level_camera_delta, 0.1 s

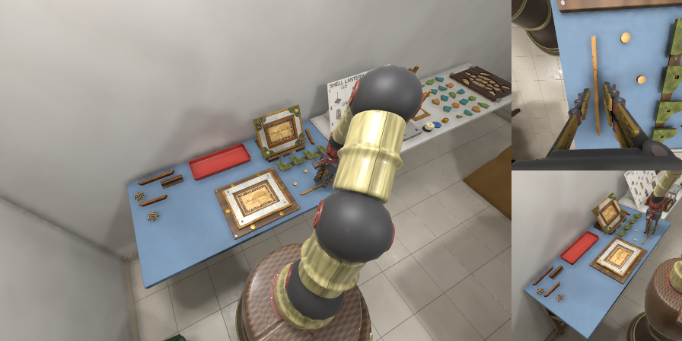R 310 857 550, 0 100 -1, -44 1 90, 28. Base. Camera 900, 0 81 58, 100 0 0

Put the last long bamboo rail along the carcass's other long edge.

R500512499 B500500500
